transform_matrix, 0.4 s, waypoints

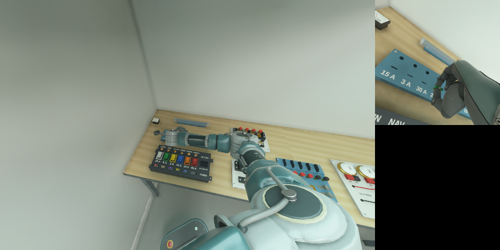R 589 -185 60, 10 -7 -99, 75 -65 12, 0, tips 18 38 106, 19 52 109, 6 44 66, -9 40 58, -21 40 53. Base. Camera 126 -36 750, 60 -27 -75, -41 -91 0
matrix: 0.655 0.750 0.099 0.589 0.756 -0.651 -0.069 -0.185 0.013 0.120 -0.993 0.060; gripper: 0.000; thumb: 0.018 0.038 0.106; index: 0.019 0.052 0.109; middle: 0.006 0.044 0.066; ring: -0.009 0.040 0.058; little: -0.021 0.040 0.053
base: 0.000 0.000 0.000

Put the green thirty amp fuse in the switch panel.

matrix: 0.654 0.750 0.099 0.492 0.757 -0.649 -0.075 -0.180 0.008 0.124 -0.992 0.063; thumb: 0.021 0.060 0.090; index: 0.024 0.031 0.091; middle: 0.006 0.045 0.063; little: -0.021 0.041 0.052
base: 0.000 0.000 0.001
